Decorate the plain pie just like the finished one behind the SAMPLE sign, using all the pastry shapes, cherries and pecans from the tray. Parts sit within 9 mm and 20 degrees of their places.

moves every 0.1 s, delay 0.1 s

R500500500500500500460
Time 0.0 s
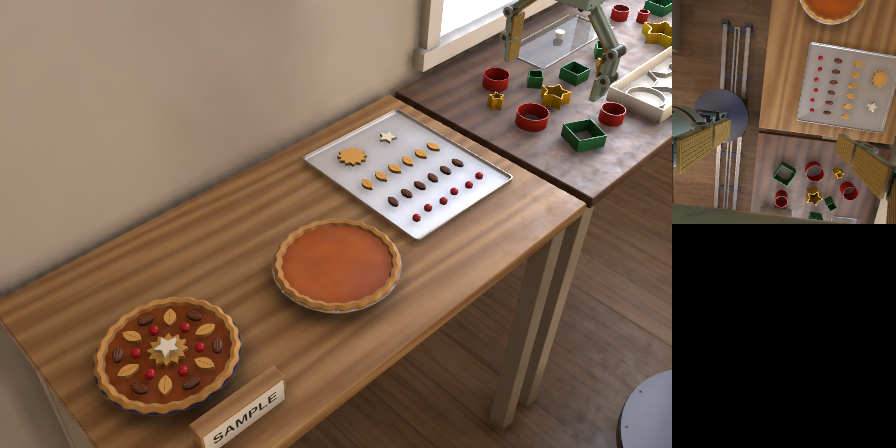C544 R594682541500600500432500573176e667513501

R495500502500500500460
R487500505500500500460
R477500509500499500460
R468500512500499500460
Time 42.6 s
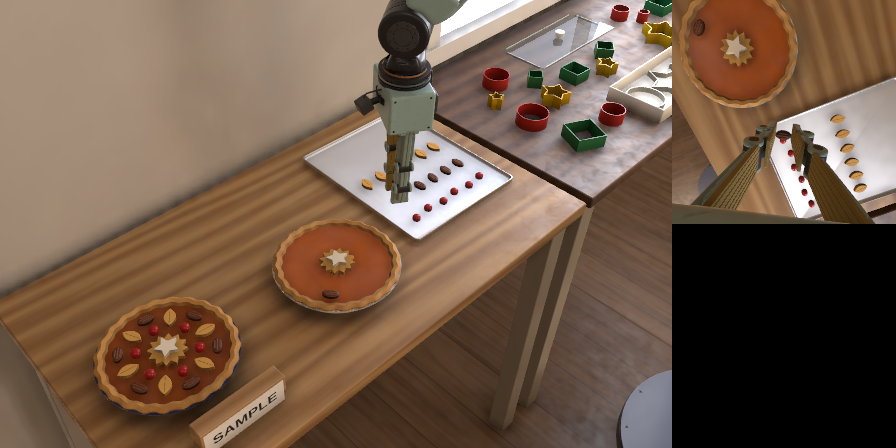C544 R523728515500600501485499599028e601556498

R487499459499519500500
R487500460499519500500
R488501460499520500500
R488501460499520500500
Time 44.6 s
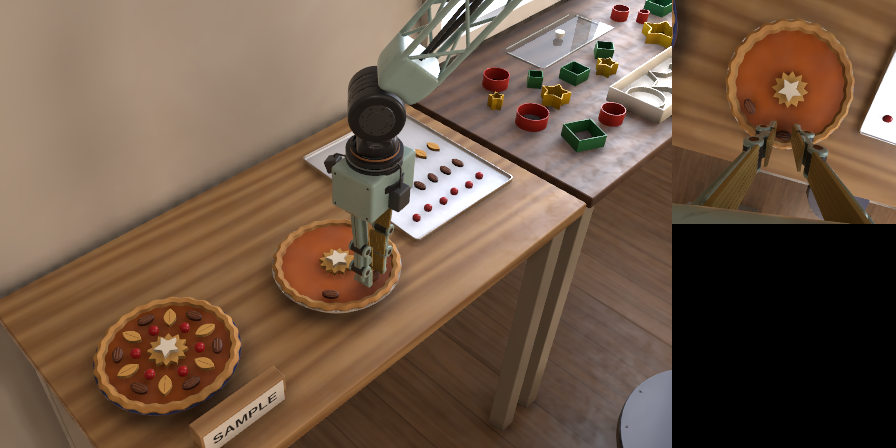C544 R511738472500600500561500579028e590566472

R500507500
R500505500500500500506
hold
hold
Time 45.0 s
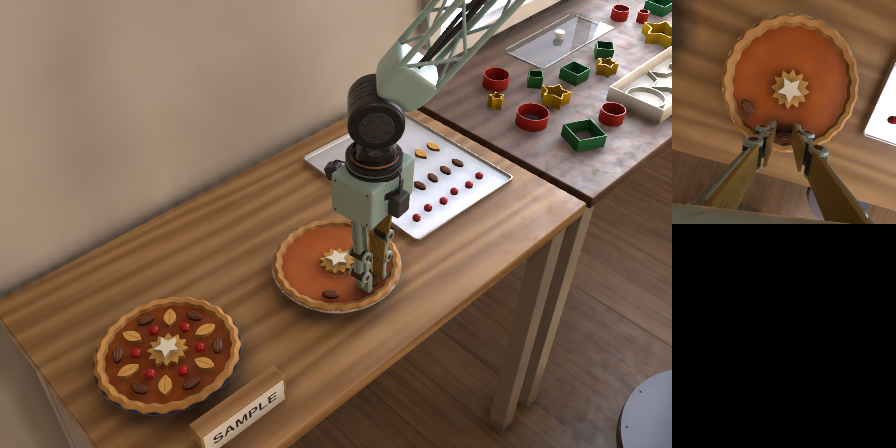C544 R511740472500600500561500579034e589567472

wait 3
R500493500
R500487501500499500500
R502480506500495500500
R505479513500491500508
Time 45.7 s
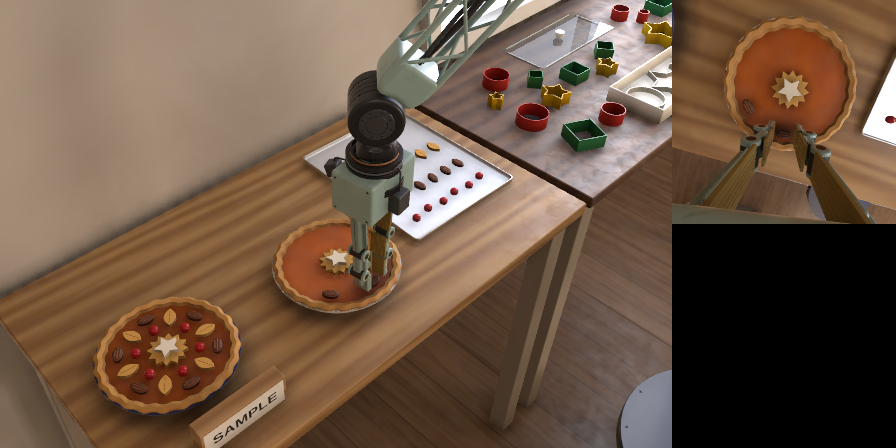C544 R511736473500600500560500580034e592564472

R509481524500486500500
R512486532500482500500
R514492538500480499500
R515494538500480499500
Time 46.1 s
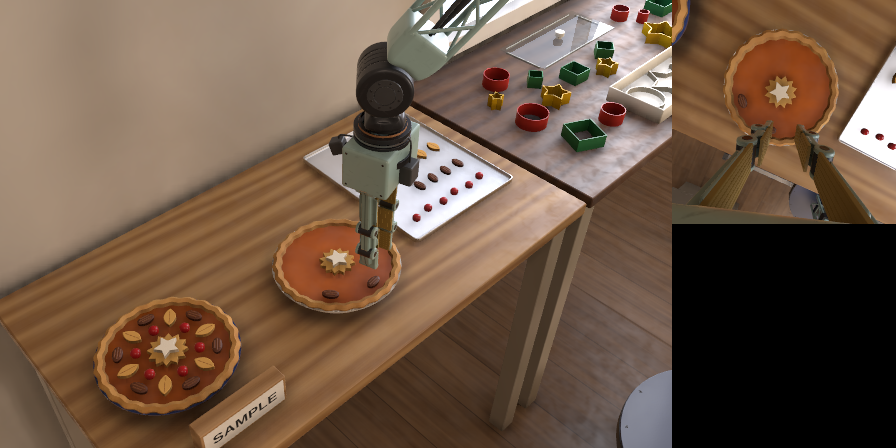C544 R515729483499600500541500591042e597558480

R514497539500481499500
R514498539501481499500
R514499539501481499500
R514499538501481500500
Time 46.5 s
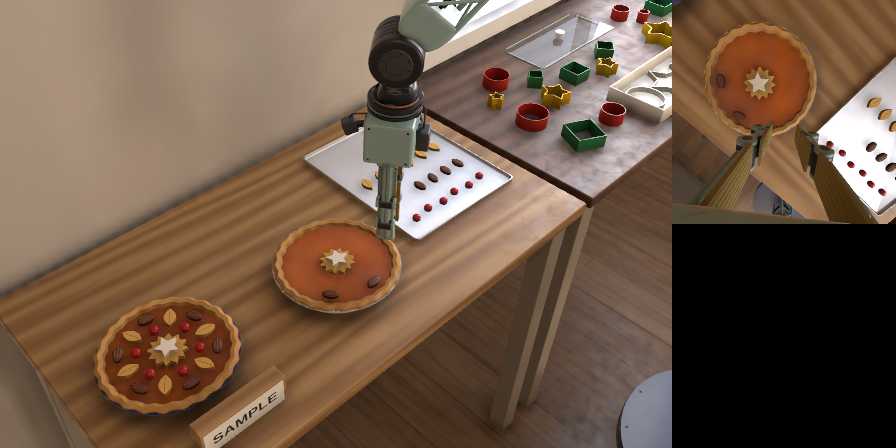C544 R520728500500600500514501599042e600556490

R515500539501480500500
R515500539501480499500
R515501539501481499500
R514501539501481499500
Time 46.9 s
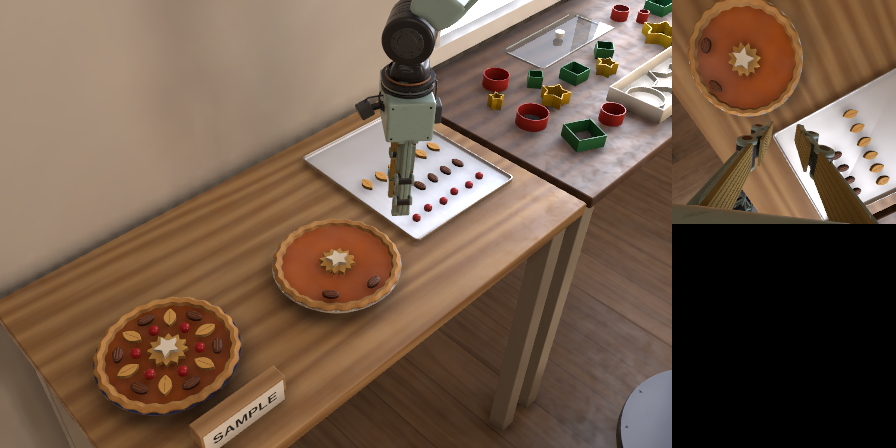C544 R526728516500600499485501599042e603554500

R515502538501481500500
R515503538501481500500
R515506538501481500500
R514508537501480499500
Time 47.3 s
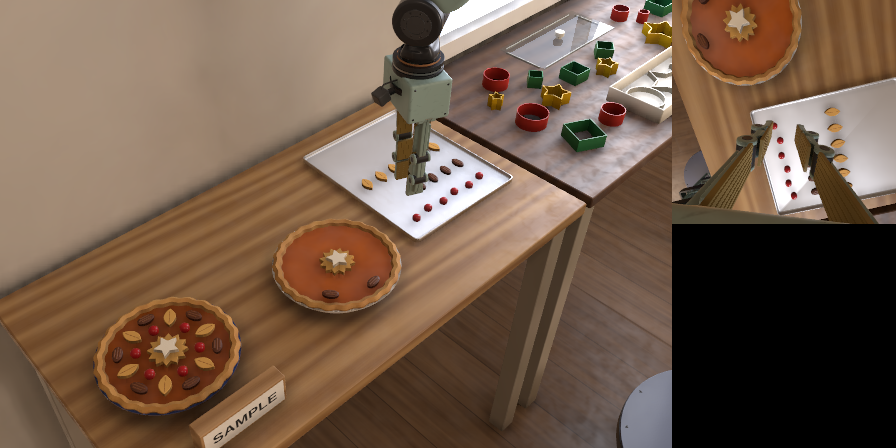C544 R532729532499600499458501591042e606554510

R513513535501480499500
R511517531501481500500
R508519522501483500500
R505518513501486500500
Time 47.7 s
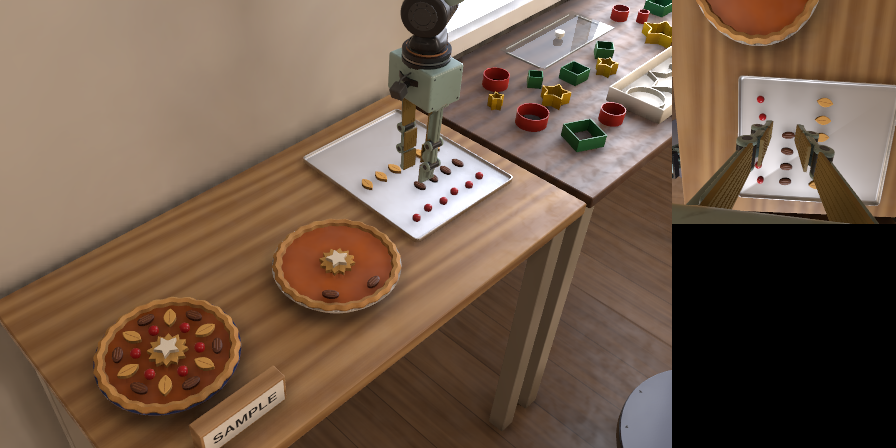C544 R537735546500600499434501575042e605559519

R502514506502490500500
R501510503502494500500
R501504500
hold
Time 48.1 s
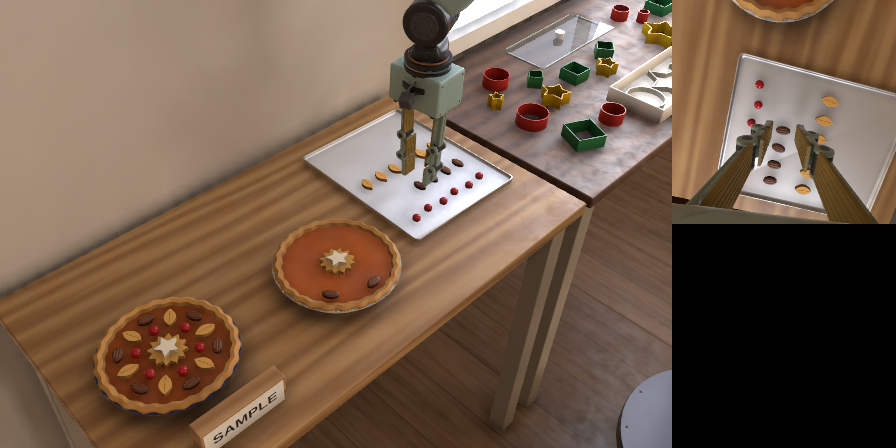C544 R538740548500600500425500566042e603561521

hold
hold
R500508500
R501515500500501500500
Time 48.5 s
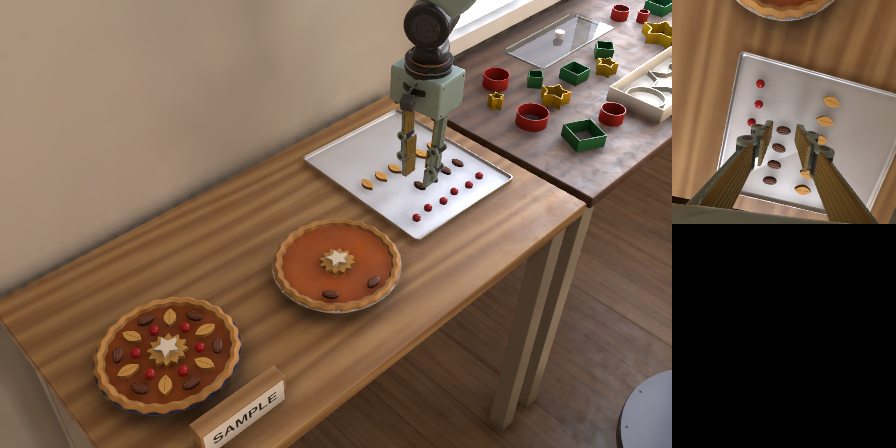C544 R538740548500600500425500566042e603562520

R500518500
R500513500
R500507499
R500504500
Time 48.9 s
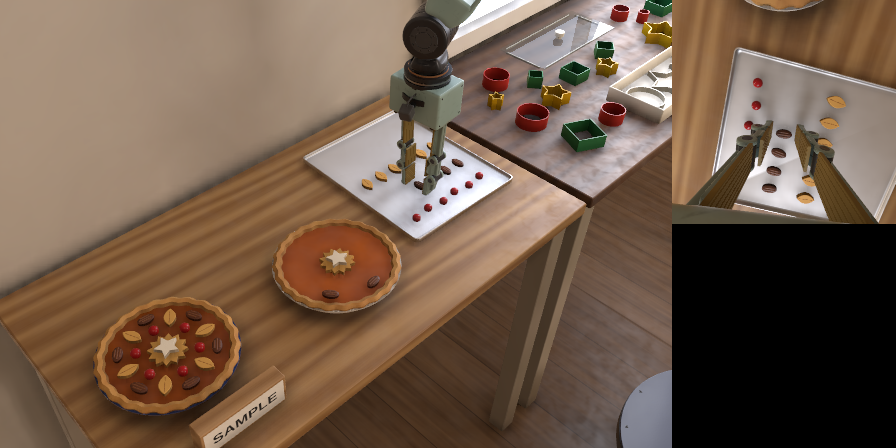C544 R538746548500600500425500567042e600565521

hold
R500501500
R500500500500500500485
R500500500
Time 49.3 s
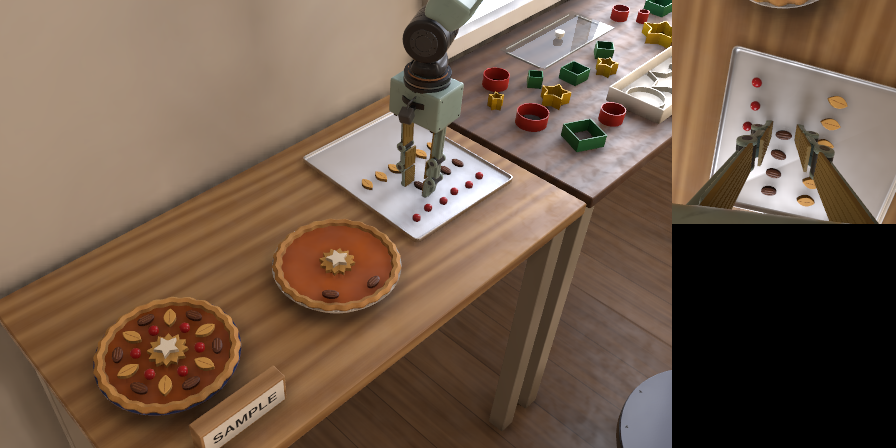C544 R538747548500600500425500567042e600566522

hold
hold
hold
hold
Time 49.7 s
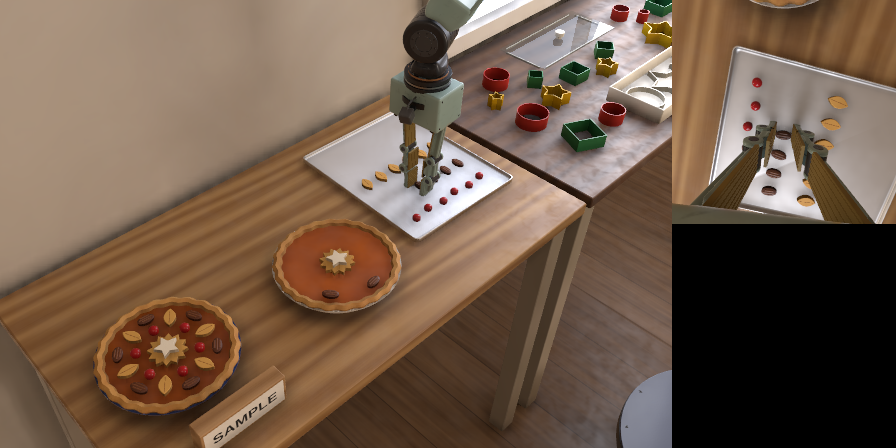C544 R538747548500600500425500567029e600566522

R500492500
R500482499
R498471495500502500500
R495467488500505500500
R488469475500507500500
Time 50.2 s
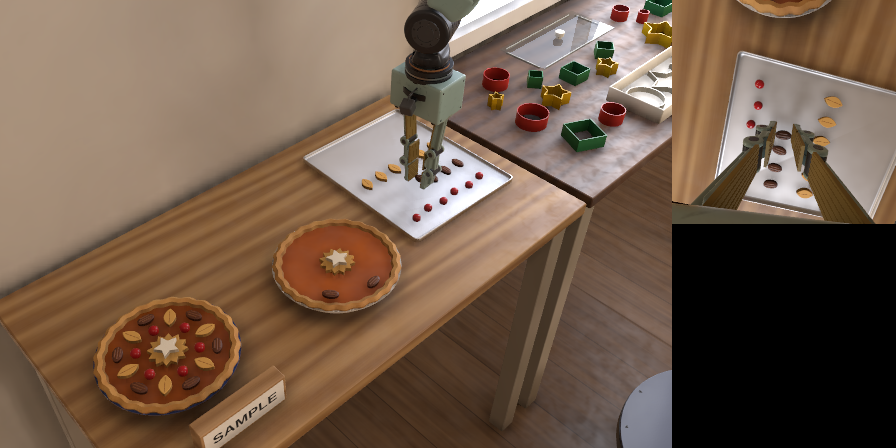C544 R538739547500600500427500568029e605559518

R483473463500509500500
R479482456500509499500
R478489453499509499500
R478496451499509499500
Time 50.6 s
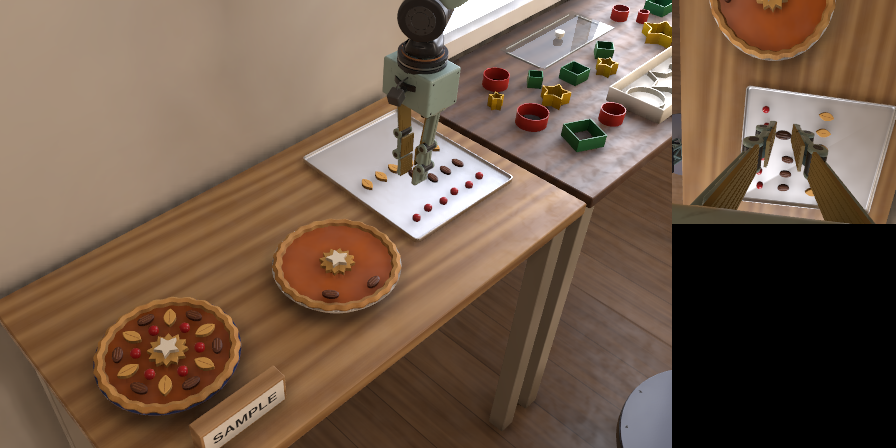C544 R531729531500600501436499577029e604555506

R478499451499509500500
R478500451499509500500
R478502452499510501500
R478505453499510501500
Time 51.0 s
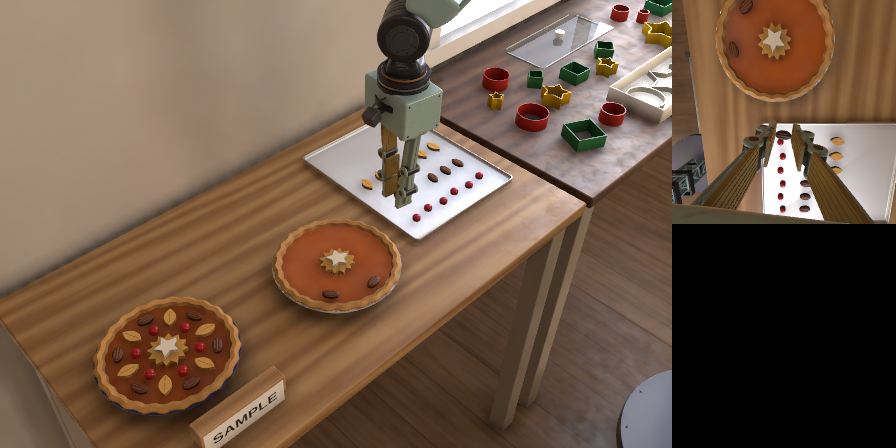C544 R522728511501600501447499585029e599557493

R480507456499509501500
R484510464499508501500
R488511473498507501500
R493511485498505501500
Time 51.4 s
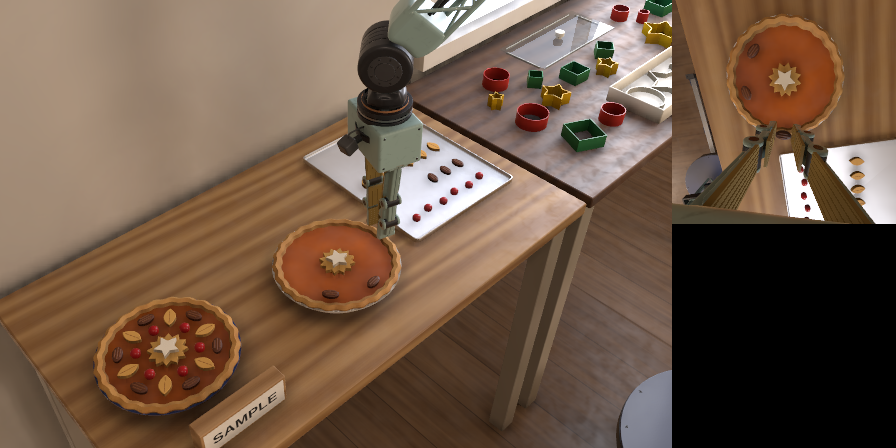C544 R515731494501600502458499591029e594561484

R496509494
R499505499499501501500
R500502500
hold
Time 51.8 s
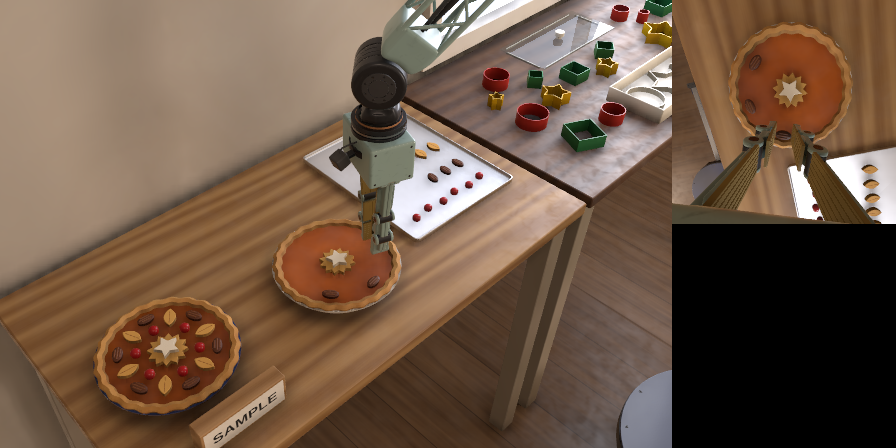C544 R513734491500600501462500592029e593563483

hold
R500505501
R500509500
R500512500
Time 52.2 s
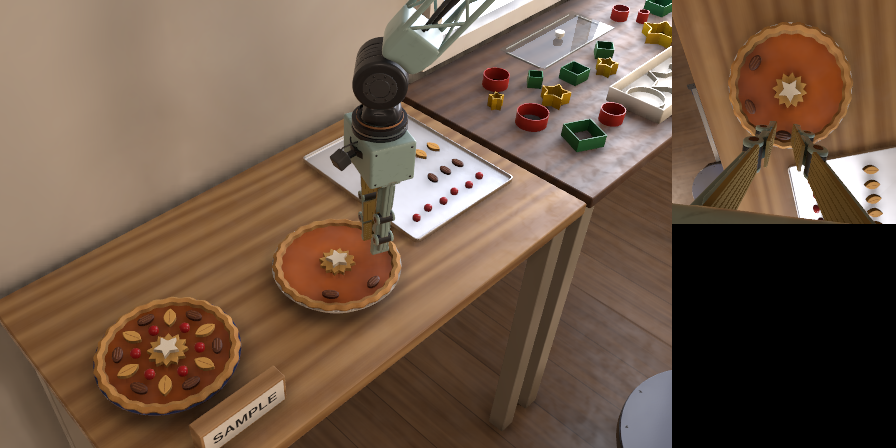C544 R513735491500600500462500592029e592564484

R500511500
R500507500
R500504500500500500506
R500501500
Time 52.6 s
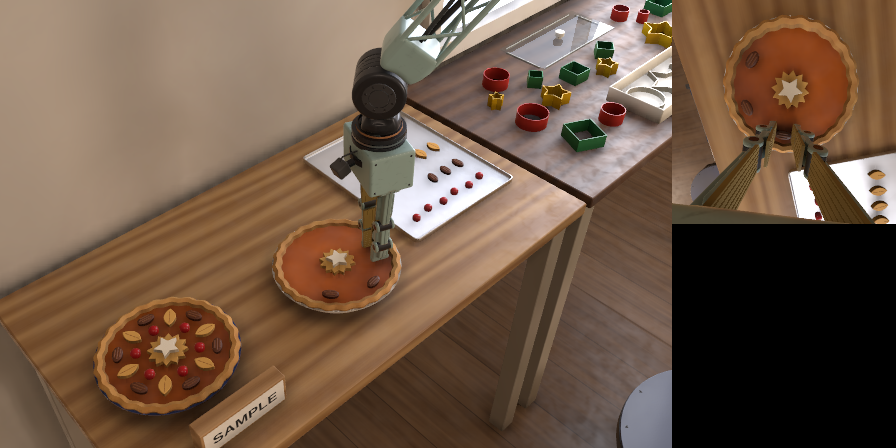C544 R513739491500600500462500592029e591566484

hold
hold
hold
hold
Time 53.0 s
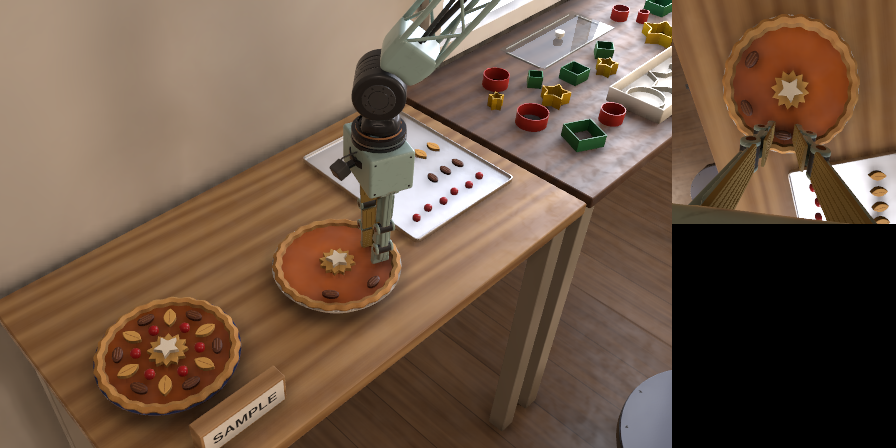C544 R513740491500600500462500592035e590566484

R500491500
R501482502
R507475513500499500500
R513477526500498500508
R521483539
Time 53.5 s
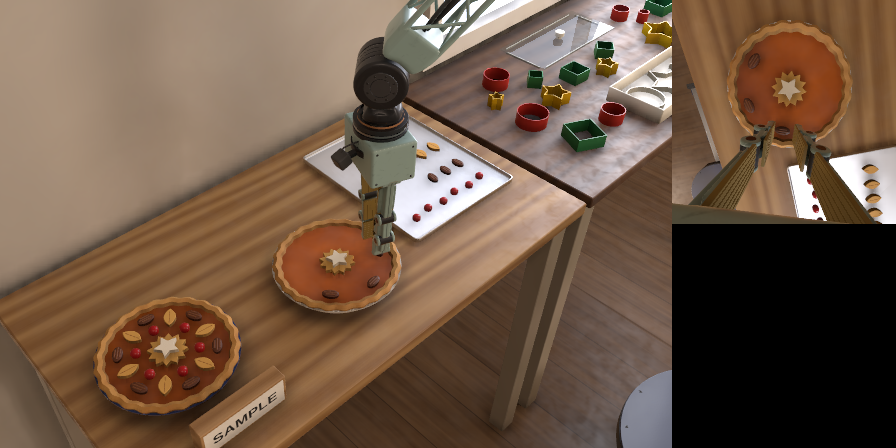C544 R515732494500600500461499592035e596560486

R525489547500498500500
R527495552500497499500
R527497553500497499500
R528499553500497499500
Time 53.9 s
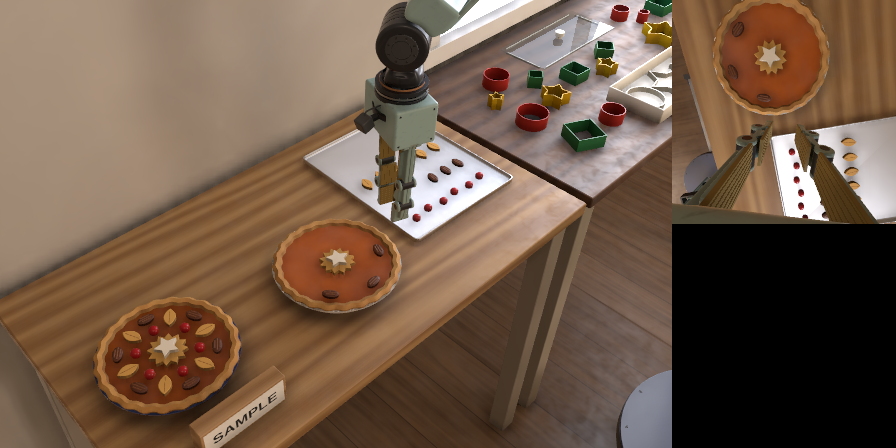C544 R525728514499600500458500591043e603555499

R528500553501497499500
R527502552501497499500
R526505551501497499500
R525511550501497499500
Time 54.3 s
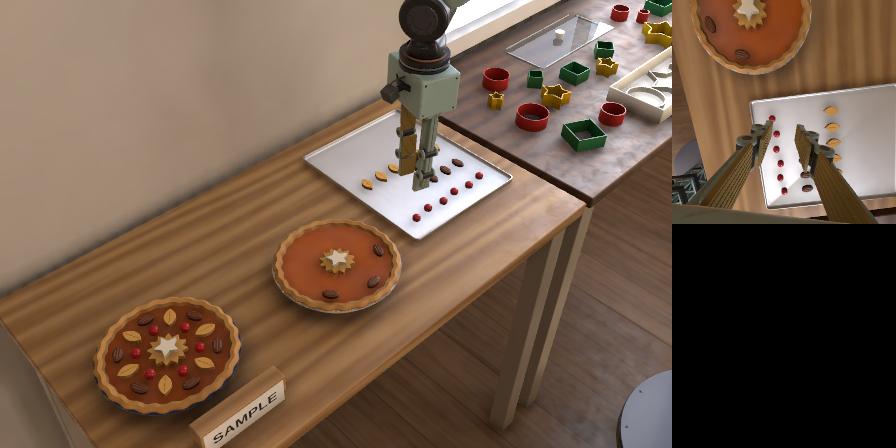C544 R536728536499600499454501589043e608553513

R524516545502498499500
R518520534502498499500
R512522522502498499500
R505520511
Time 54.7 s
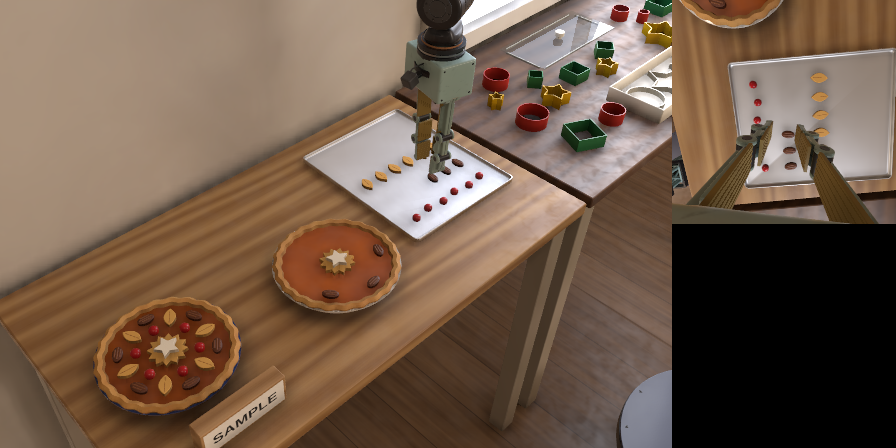C544 R544735553499600499451501587043e609557524

R502514504502499500500
hold
hold
hold
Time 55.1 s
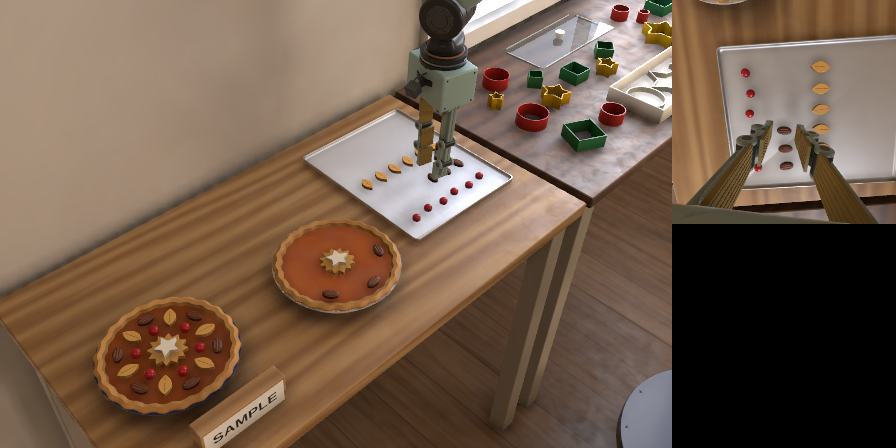C544 R545740555500600500449500586043e608559525

hold
R500509500500499500500
R500516500500497500500
R500518501
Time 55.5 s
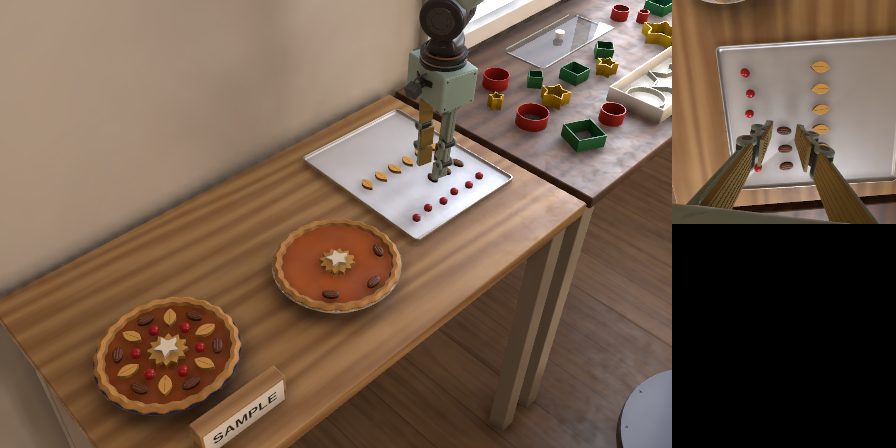C544 R545742555500600500448500586043e606561526

R500512500
R500507500500500500500
R500505500
hold
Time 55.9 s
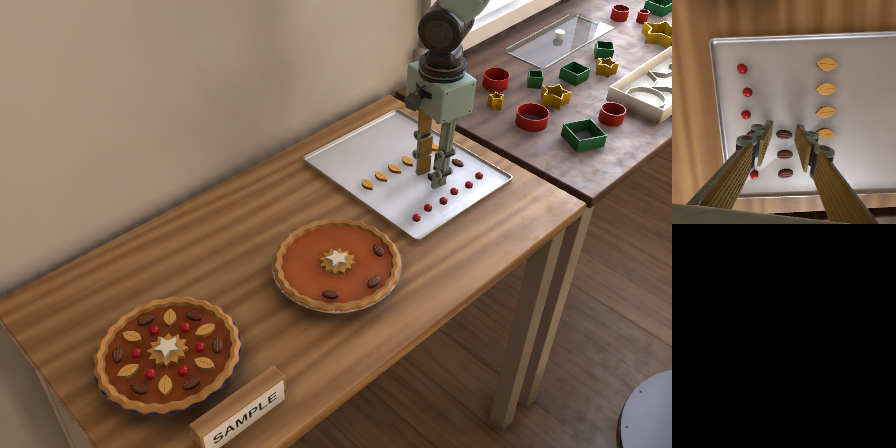C544 R545747555500600500447500585043e604564527

hold
R500500500500500500484
hold
hold
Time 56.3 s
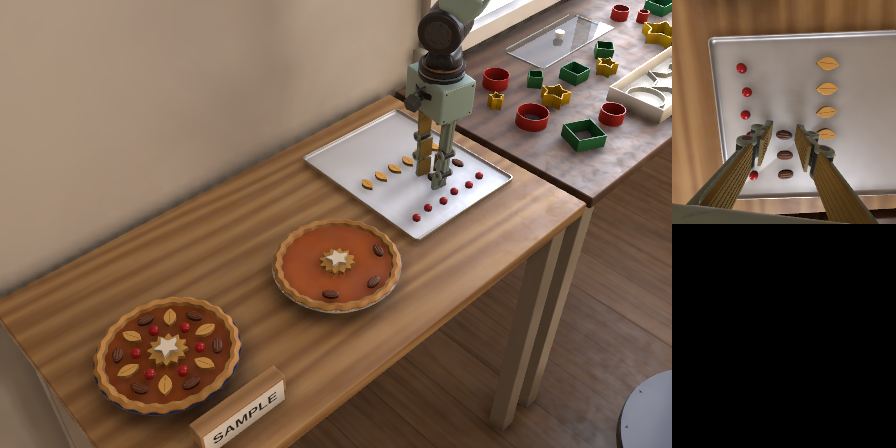C544 R545747555500600500447500585039e604564527

hold
hold
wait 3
R500491500
R499480499500499500500
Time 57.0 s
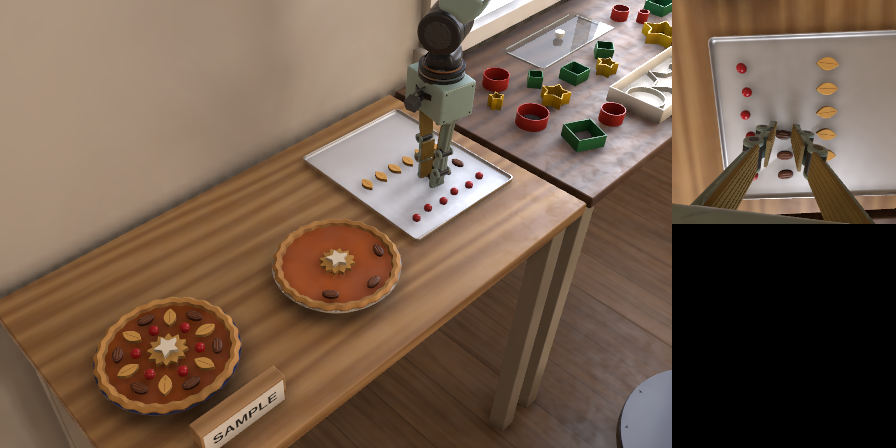C544 R545747555500600500447500585028e605563527

R495469494500496500500
R488466487500491500500
R477468476500486500500
R468474466500483499500
